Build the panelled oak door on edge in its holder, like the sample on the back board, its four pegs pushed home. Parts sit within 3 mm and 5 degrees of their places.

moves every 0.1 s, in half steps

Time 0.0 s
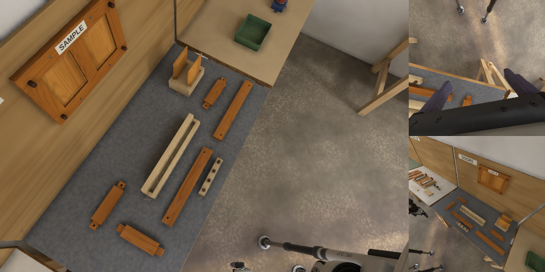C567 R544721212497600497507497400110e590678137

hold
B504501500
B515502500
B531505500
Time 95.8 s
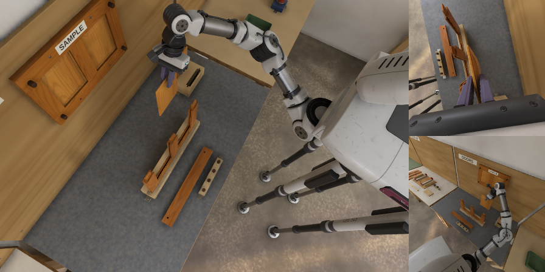C567 R481681369484593468411501546013e568669409

R480462394e451492439
R482466392e455492437
R484470392e461486433
R488474390
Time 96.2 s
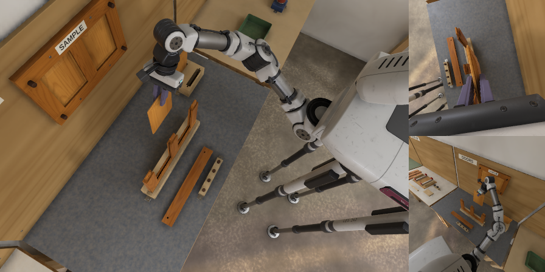C567 R478675347484593468411501546013e559666395

R492478388e464496431
R496490390e465504439
R500504398e473504449
R504516420
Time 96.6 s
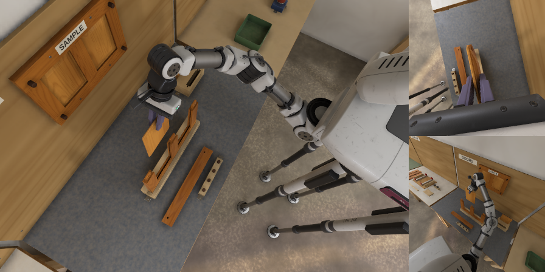C567 R477673324484594468411501546013e552666382

R507520446
R505516474
hold
hold
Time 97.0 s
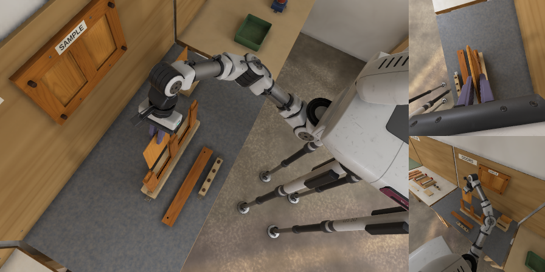C567 R478676317484593468411501546013e551667381

hold
R500508498
R502518498500500502500
R502526498
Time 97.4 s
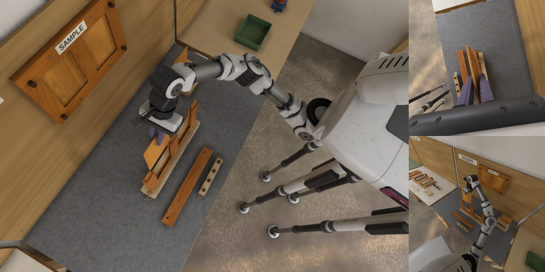C567 R478678316483593468411500546013e551668382

R502528500
R500532498
R500532498e502512516
R500528500
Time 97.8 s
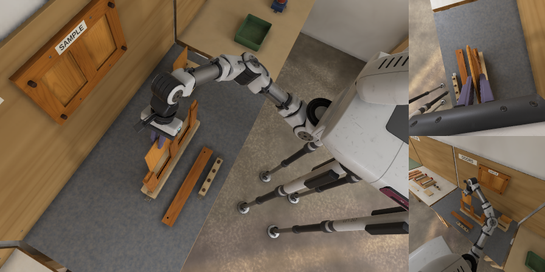C567 R478685316483593468411500546013e551671385

R500518502
R500514500
R500514500
hold
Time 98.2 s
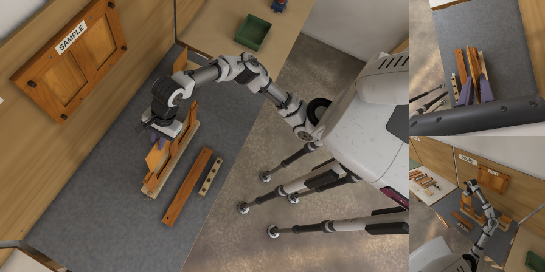C567 R478688316483593468411500546014e550673387

hold
hold
hold
R502518500
R502540500498500500500
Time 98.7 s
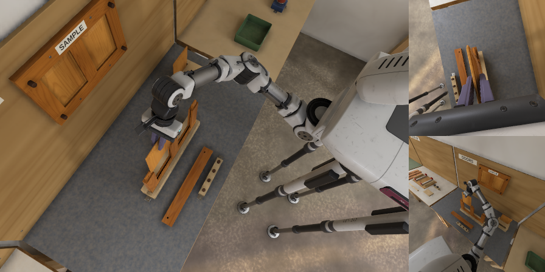C567 R478688316483593468411500546013e550674388

R500560500e499528526
R500568500e499530524
R502572498e499532524
R502574500e498536522
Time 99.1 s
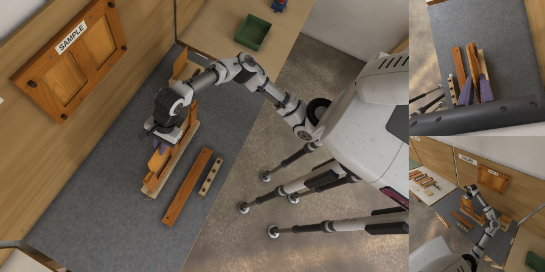C567 R478703316483593468411500546014e550680393

R500574500e498534520
R500574500e498536518
R500570500e498534516
R502566500e498532514
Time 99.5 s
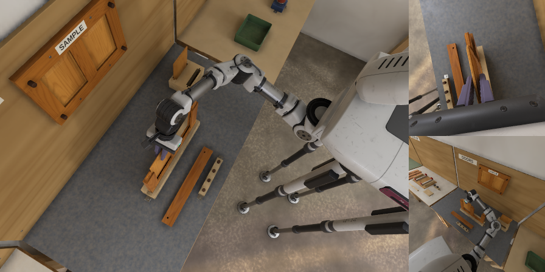C567 R478718316483593468411500546014e550688397

R500552500e500526512
R502536500e498520506
R500524500e500512504
R500518500
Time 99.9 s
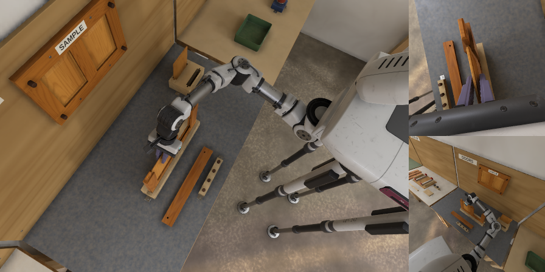C567 R478727316483593468411500546014e550692399

hold
hold
hold
R502502500500500500522
hold
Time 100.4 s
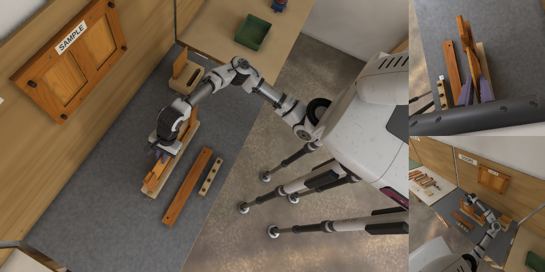C567 R478728316483593468411500546013e550692399

hold
hold
hold
hold
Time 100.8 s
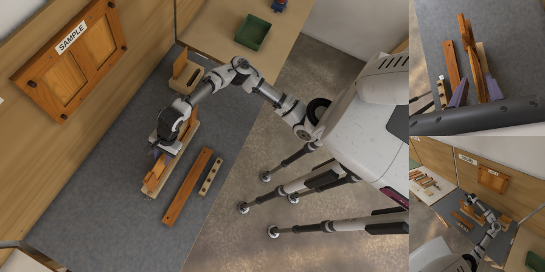C567 R478729316483593468411500546036e550693399

hold
hold
R498480500
R500458500
R504430504
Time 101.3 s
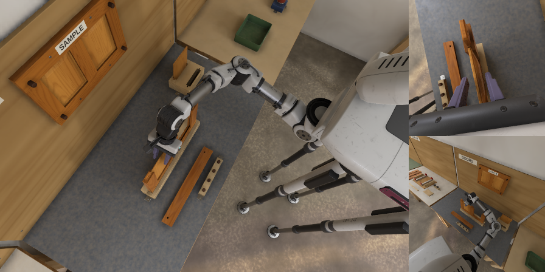C567 R478725316483593468411500546036e550691398

R508414512500500500505e510456494
R519416536e524458515
R533432563e537470539
R536452585e547486557
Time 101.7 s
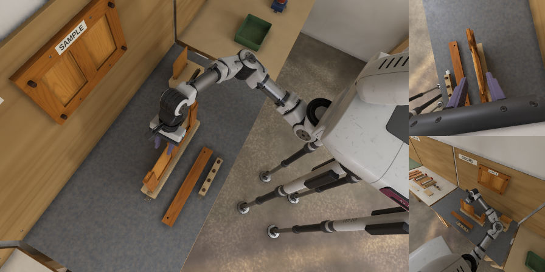C567 R482709323483593468411500546041e554683401

R536466595e551494561
R532478601e553504561
R530486603e555508559
R528492607e555512555
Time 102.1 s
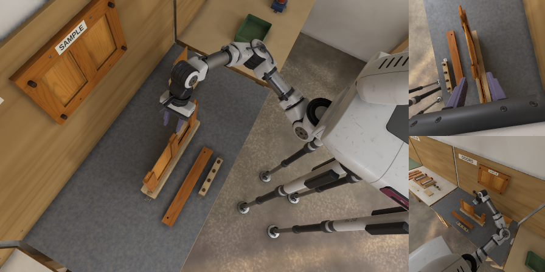C567 R489703343483593467411500546041e565684414

R524496607e553512549
R522498607e551516545
R520502606e549518541
R520506606e545520537
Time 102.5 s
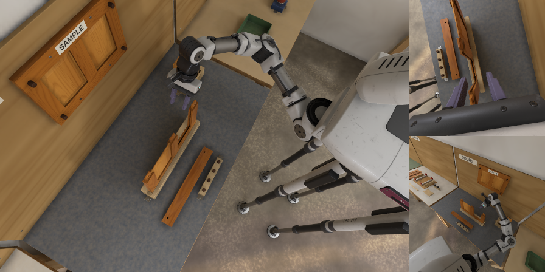C567 R493703366483593467411500546041e575687424

R518508606498500500500e543518533
R516510606e541516529
R514512608e537516525
R512514608e532516521
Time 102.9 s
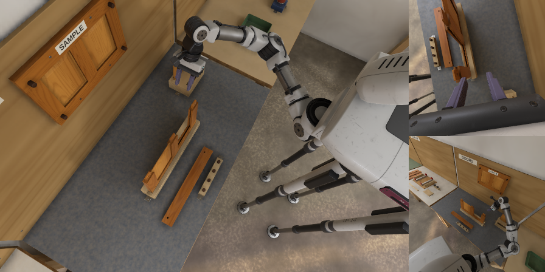C567 R496704388483593466411500546041e584691430

R510518606e526514517
R510520606e524514515
R508522606e516512510
R506526606e512512508
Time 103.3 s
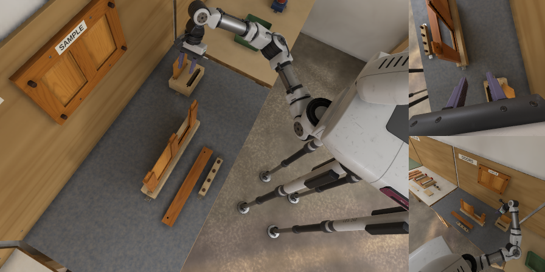C567 R498708410483592466411500546041e589694433

R504530604e506512506
R500530602e500510502
R498534602e494508498
R494542600e484508494
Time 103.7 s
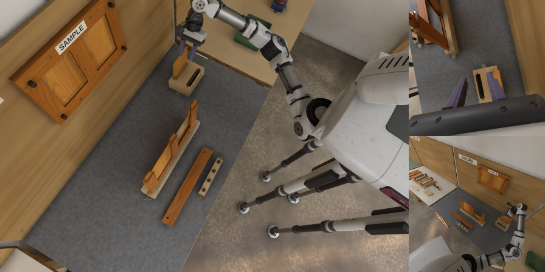C567 R498715432483592466411500546041e590696434

R490548598500500500500
R486556586
R482562574
R483556552
